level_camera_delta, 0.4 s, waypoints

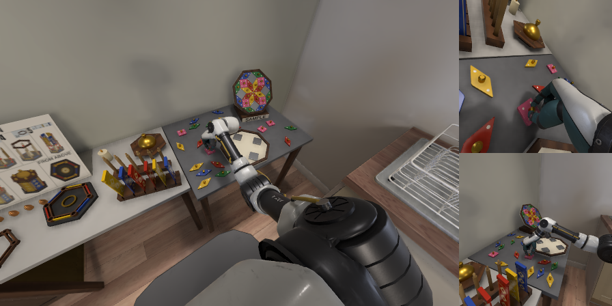R -96 626 563, -2 100 2, -88 -3 47, 1, tips 15 34 124, 17 56 126, 6 44 69, -10 40 62, -20 39 56. Base. Camera 1433, 2 76 64, 100 -2 0

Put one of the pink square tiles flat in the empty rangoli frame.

R503470499499500500499t501509498i501491497m500500496r500500496l500500497
